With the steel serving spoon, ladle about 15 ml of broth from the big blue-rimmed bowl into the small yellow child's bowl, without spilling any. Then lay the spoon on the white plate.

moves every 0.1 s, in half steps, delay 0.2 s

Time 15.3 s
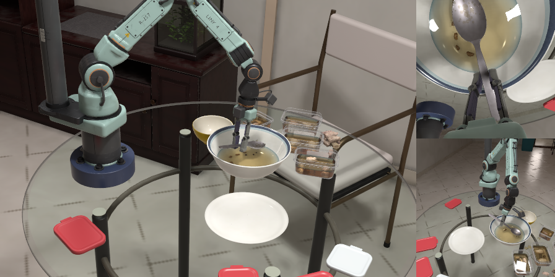C530 R523695586490599487578500437013e483596602

R500504500
R500512502502500500500
R503528503
R503542503503498497500
R503546505
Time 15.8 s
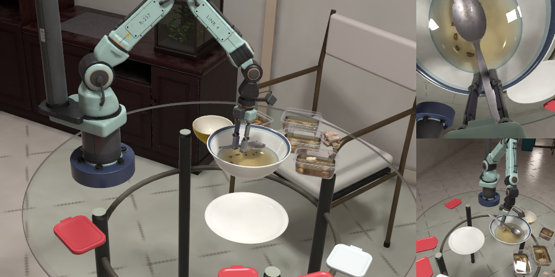C530 R524696586490599487578500437013e484597602

R503544503503498497500
R503532503503498497500
hold
hold
R500500500502500498500
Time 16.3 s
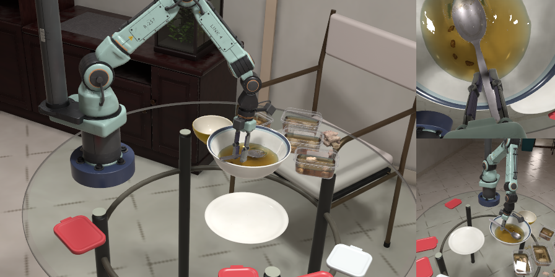C530 R524704587492599489579500438013e487601602

R500492500507500494500
R500484500516500488500
R500474500521500483500
R500468502524500480500
R500462502519500484500
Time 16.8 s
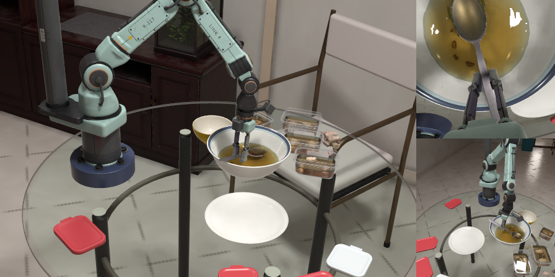C530 R524702587497600496579500439013e486599600

R500460502
R494458501502500491500
R487458505498500490500
R466466515496500493500
R446474526498500498500
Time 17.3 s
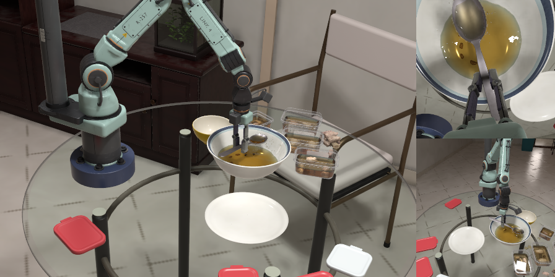C530 R524695587505600503579498439013e480592597

R421486543501500504500
R402492558504500507500
R391496573504500509500
R389498581502500510500
R399504583504500509500
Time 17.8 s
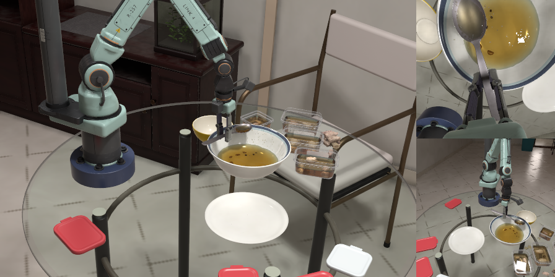C530 R509691595504600503579499438013e469585599

R412514578506500507500
R436526565499500506500
R458534550489500506500
R478530533478500511500
R492518522469500517500
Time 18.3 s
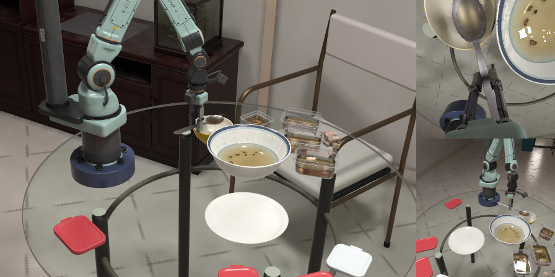C530 R493694610499600503579502438013e464583604

R503502516464500524500
R509490514461500529500
R512486516462500531500
R512484518462500531500
R514486517462500531500
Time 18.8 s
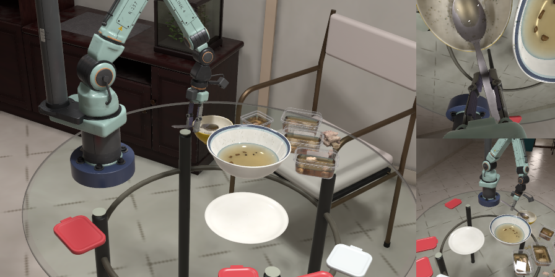C530 R493696613484597480579500438013e468588613

R514486517463500528500
R512490516470500523500
R508490510481500514500
R501486504495500505500
R497478497507500494500
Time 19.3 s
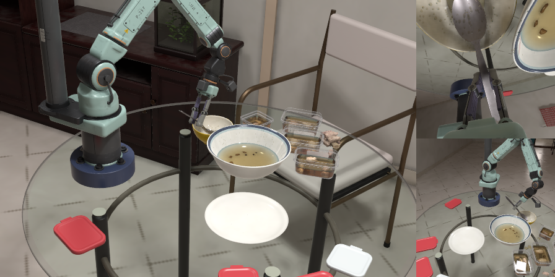C530 R495693616468586460579500438013e473596622

R492466490521500483500
R490458482529500475500
R500458471535500472500
R517464457535500472500
R546480439531500475500
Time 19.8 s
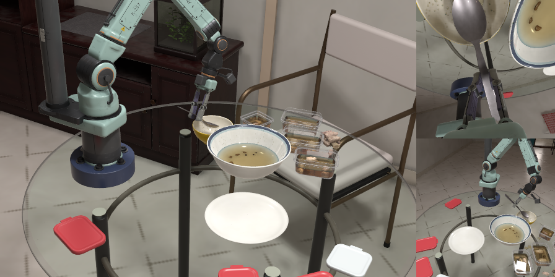C530 R494687614477593471579500438013e466588614

R569494422526500478500
R587504410517500484500
R598506405512500489500
R603512406
R600520411
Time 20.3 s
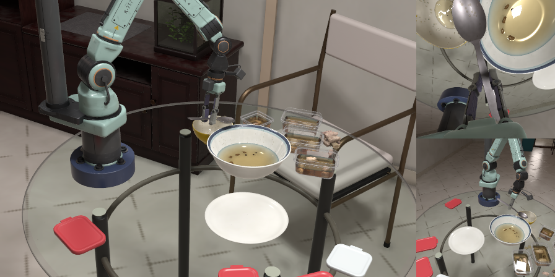C530 R507685600490599487579500438013e467585605

R582538425
R562550444
R538548465
R519536484
hold
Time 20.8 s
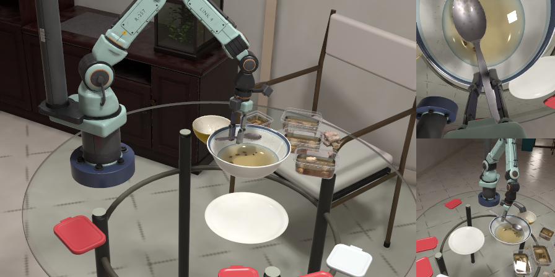C530 R522692586491599488579500438013e481594602

R502510498
hold
hold
hold
hold
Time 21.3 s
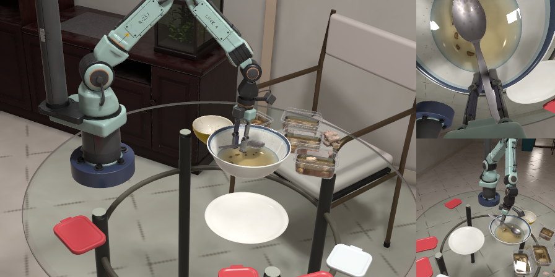C530 R523695586491599488579500438013e483596601

hold
hold
R502504502
R502510502
R503526503502500500500
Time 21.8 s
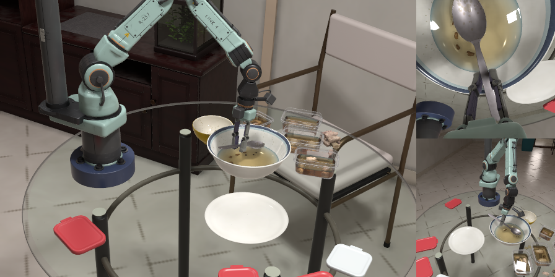C530 R523695586491599488579500438013e483596602

R503542505
R503548505502500498500
R503546505502500498500
R503532503
hold
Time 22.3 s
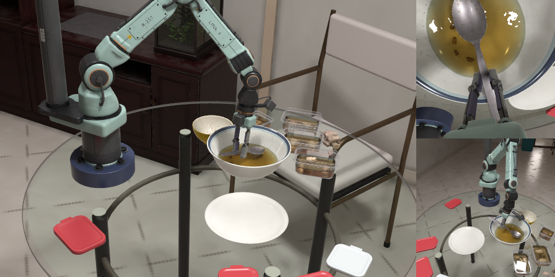C530 R524702586492599489579500438013e486600602

hold
R500500500502500498500
R500492500509500494500
R500484500516500488500
R500474500523500483500
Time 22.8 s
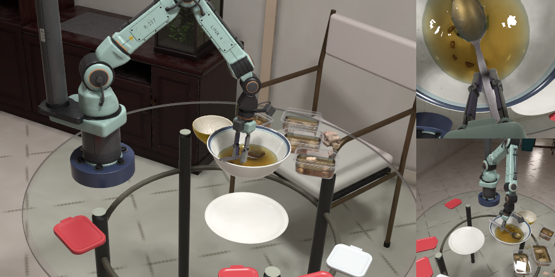C530 R524704587493599490579500438013e487601602

R500468502524500480500
R502464502519500484500
R500460502
R494458501502500491500
R486458503496500491500
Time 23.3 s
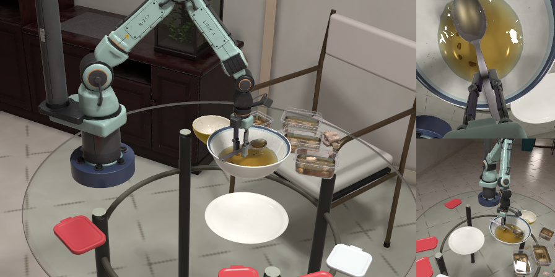C530 R524698587503600503579499438013e483595596

R468466513
R446474526498500498500
R422486545501500504500
R402492560504500507500
R391496573504500509500
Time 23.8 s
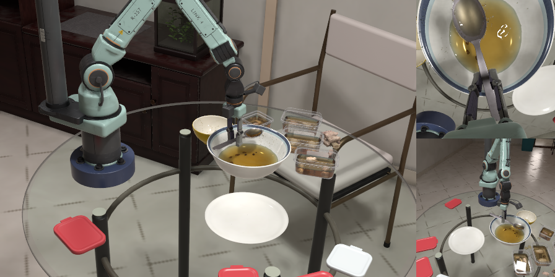C530 R517692590506600502579496438013e474588598

R388498579504500509500
R397504581506500509500
R412514578506500509500
R434526565499500506500
R458534552489500506500
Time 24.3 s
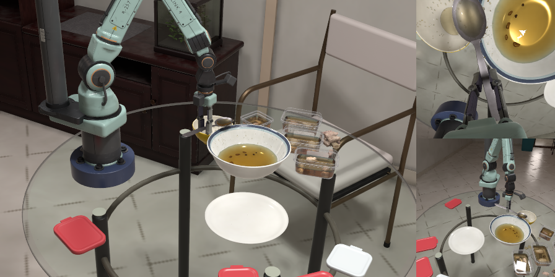C530 R497692605501600505579502438013e464582601

R479530535478498511500
R495518524469498517500
R503502516462498524500
R509490514461500527500
R511484514461500529500
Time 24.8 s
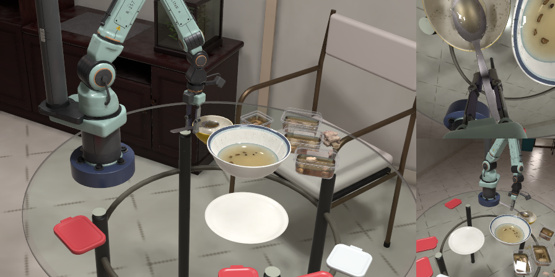C530 R492697612492599491579501439013e467586610

R512484516462500531500
R514486517462500531500
R514488519464500530500
R512490516470500523500
R509492512479500517500
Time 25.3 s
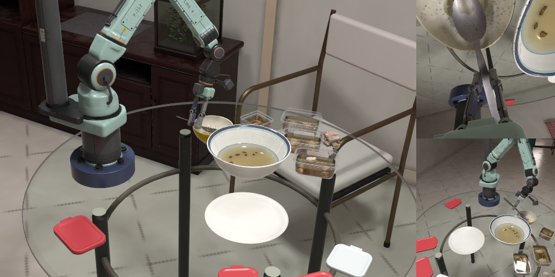C530 R495694615473590466579500439013e471593619

hold
hold
hold
hold
hold
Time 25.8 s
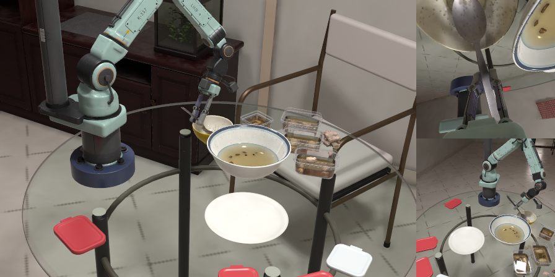C530 R496693617466584458579501439013e473598623

hold
hold
hold
hold
hold
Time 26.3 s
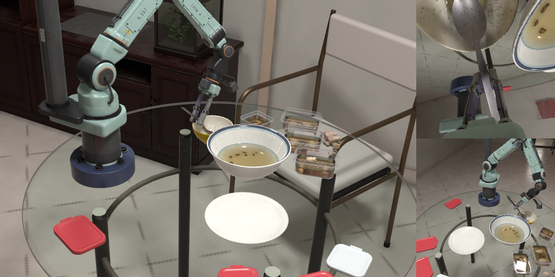C530 R496693617466584458579501439013e473598623

hold
hold
R498496498502500498500
R497490497505500495500
R492478491514500489500
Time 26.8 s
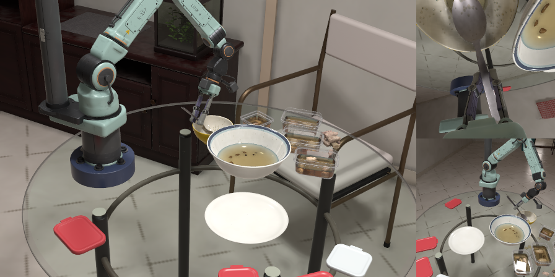C530 R496693617467584458579501439013e473597623

R491466488523502483500
R490450484524500480500
R494442481522500481500
R501444465517500486500
R511454445514500489500
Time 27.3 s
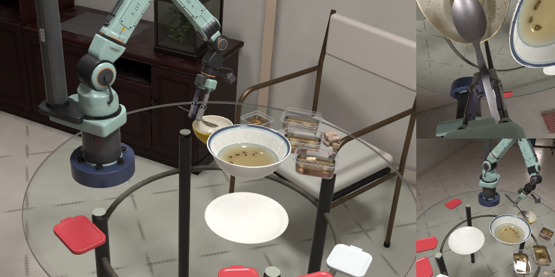C530 R494686614475592469579500438013e466588615

R520472412514500489500
R529490387516500488500
R535504366517500486500
R539512357517498484500
R540516350517498484500
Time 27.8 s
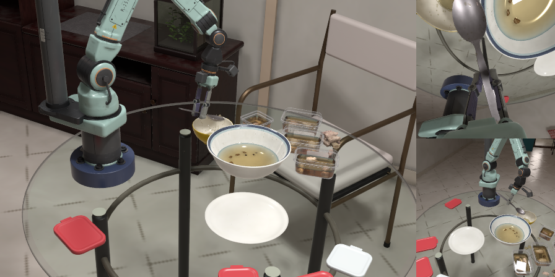C530 R498681598483596479579501438013e462582604

R541516350519498484500
R541516348519500484500
R541516348519500484500
R541518348519500484500
R541518350519498484500
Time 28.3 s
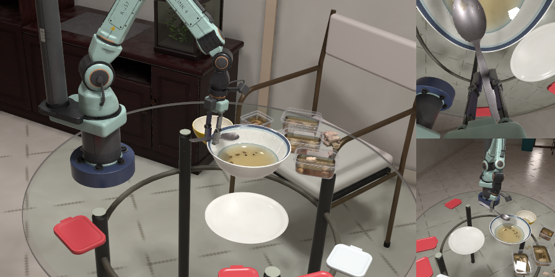C530 R507684569493599492579501439013e469584593

R541518350519498484500
R542520352517498484500
R539528359517500484500
R538540371516500486500
R529558398514500489500
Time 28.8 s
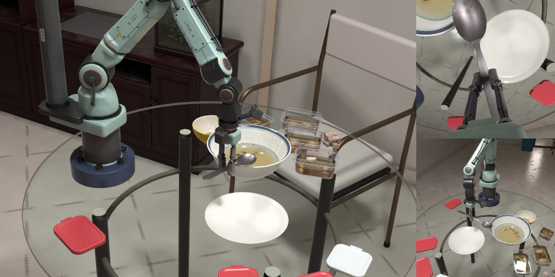C530 R515688541503600505580500440013e480593575

R521574424510500492500
R513580454
R508576478
R504556491
R502538498
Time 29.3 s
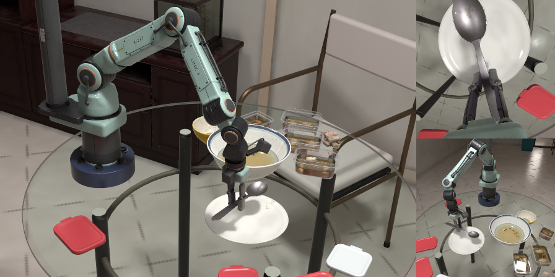C530 R519701526509599511580500440013e487607560

hold
hold
R500502500
hold
hold
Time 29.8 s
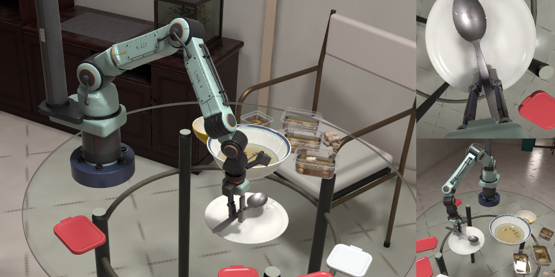C530 R520706525509599511580500440013e488610558

R500502500
R500506500
R500516500
R500526500
R500534500
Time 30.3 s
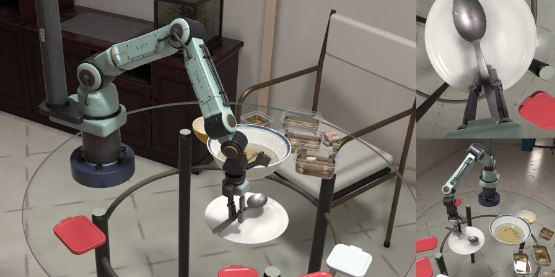C530 R520706525509599511580500440013e488611558

R500536500
R500530500
R500522500500500498518
hold
hold
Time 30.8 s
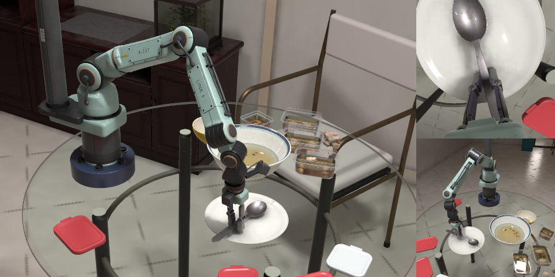C530 R520712525509599511580500440013e490615557

hold
hold
hold
hold
hold
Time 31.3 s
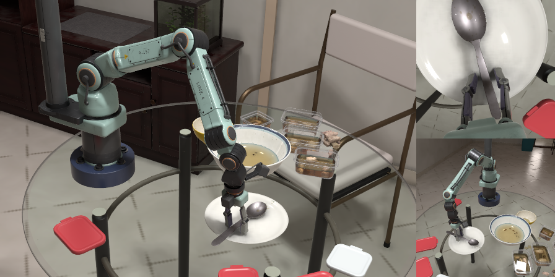C530 R520713525510599511580499440031e490615557

R498494500
R498486498
R497464497
R497442497
R497420497
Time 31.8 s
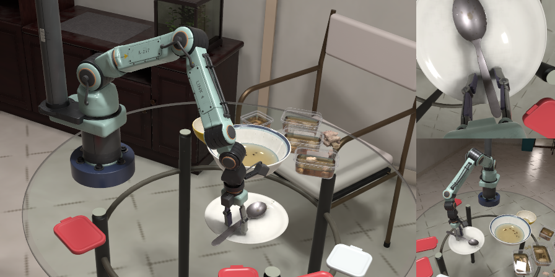C530 R519711525510599511580499440031e490614557

R495406503
R492408522
R490418547498500500500
R483442581496500499500e466428569
R476466609494502499500e465430583
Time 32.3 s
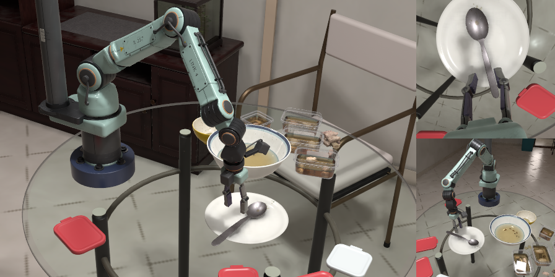C530 R518697526510599511580499440031e485605560

R471484631491502498500
R469494644491502498500
R466498648491502498500
R467500650491502498500
R467502650491502498500
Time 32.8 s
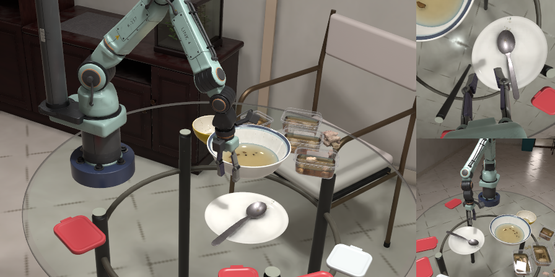C530 R513691552512599505579494439031e477590579

R467500652491500498500
R467500650491500496500
R467500652491500496500
R467500650491502496500
R467500650491502498500
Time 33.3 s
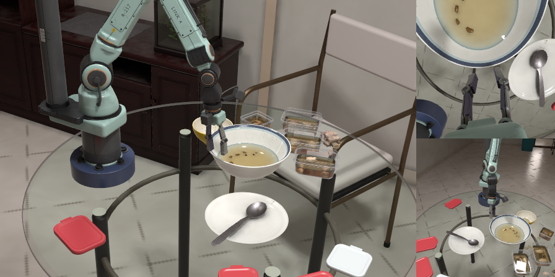C530 R507691581514599499578489439031e467583594

R467500650491502498500
R467500650491502498500
R467500652491502496500
R467500652491502496500
R467504650491502498500
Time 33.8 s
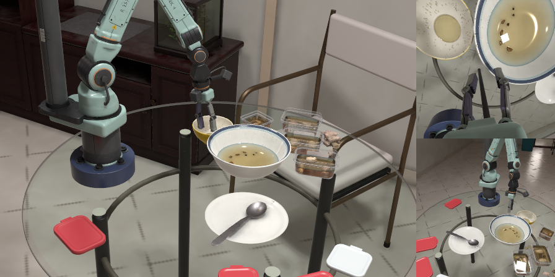C530 R501691610516598493577483439031e461582606

R467508644491502498500
R472518625493500497500
R477526601493500497500
R484526567
R492520539
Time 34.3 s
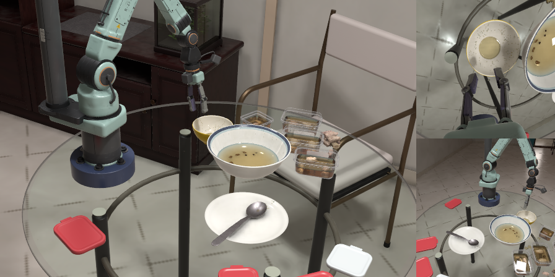C530 R495693636517598487576478439031e459587619

R496512517
hold
hold
hold
hold
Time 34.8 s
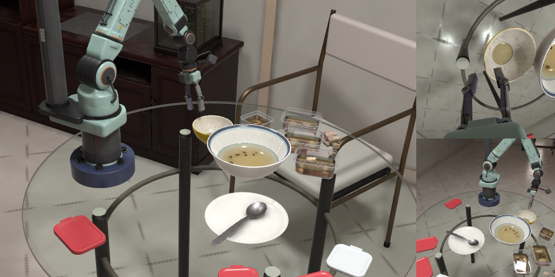C530 R494696642518597486576477439031e460589623

R502504500
R502510500
R505524497
R507538494
R510550492
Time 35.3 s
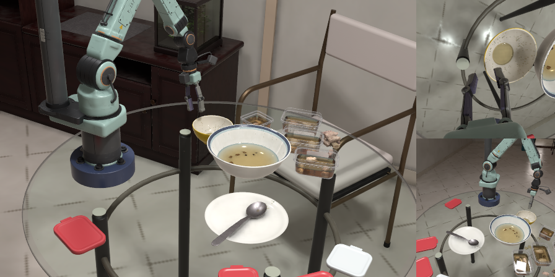C530 R494697641518597486576477439031e460590624

R510554492
R509544492
R505530495
hold
hold
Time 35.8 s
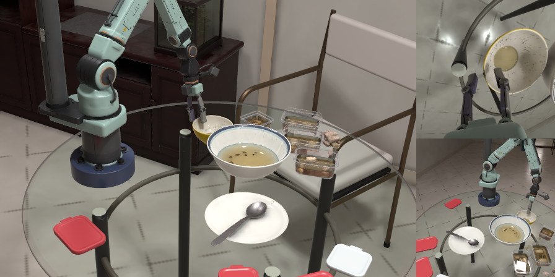C530 R496706640518597486576477439031e465595628

hold
hold
R500500500500500500469
hold
hold
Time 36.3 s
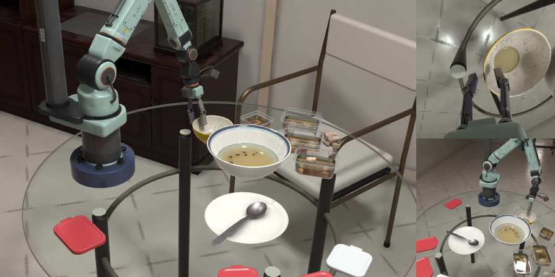C530 R496706640518597486576477439031e466596629

hold
hold
hold
R500498502
R498496502
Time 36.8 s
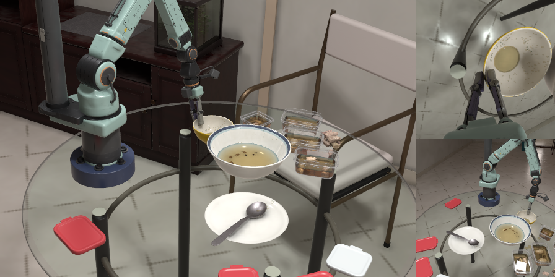C530 R496706640518597486576477439007e466596629

R495490507
R492482512
R491478514
R492480512
R494486509
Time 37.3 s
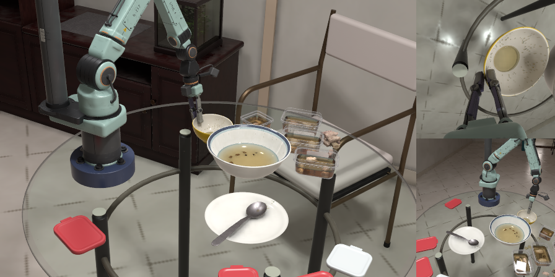C530 R495704641517597486576478439007e464595628

R497490505
hold
hold
hold
hold
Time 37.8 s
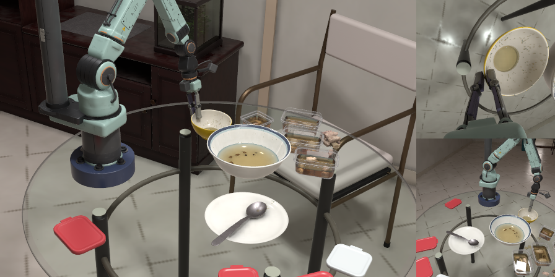C530 R494703642518597486576478439007e463594628

R498500498498500498500
R494500499497500497500
R479500496495500495500
R462500496494500493500
R441500492
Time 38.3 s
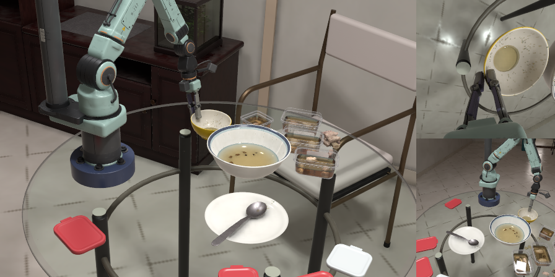C530 R493703642519597485576476440007e462594628

R422500490495500495500
R407500487
R403500486
R411506486
R424510490500500500500
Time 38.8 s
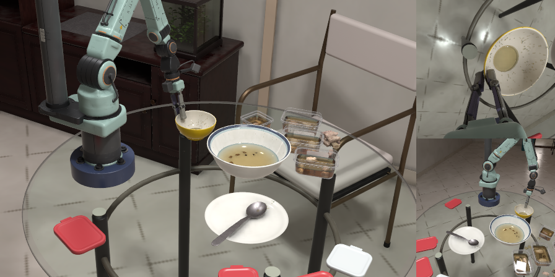C530 R479703640521596482575472440007e455592630

R445516493
R464518495
R481516498
R491512498500500500521
hold
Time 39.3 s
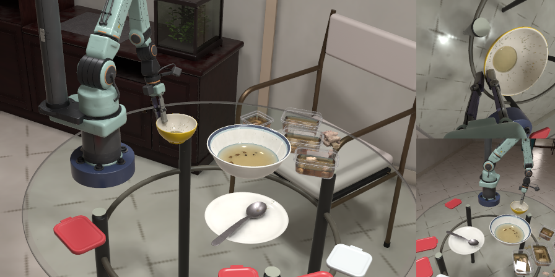C530 R468706639521596483575473440007e452592632

R500504500
R500502500
hold
hold
hold
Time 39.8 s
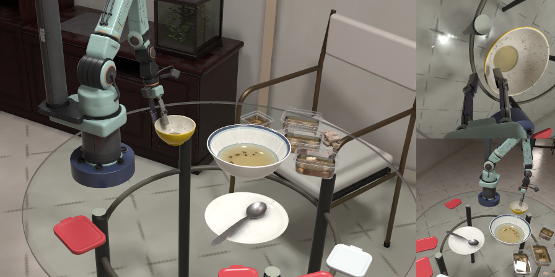C530 R468707639521596483575473440028e452593633

hold
R498496502
R498488502
R495468505500500502500
R491448506503500503503
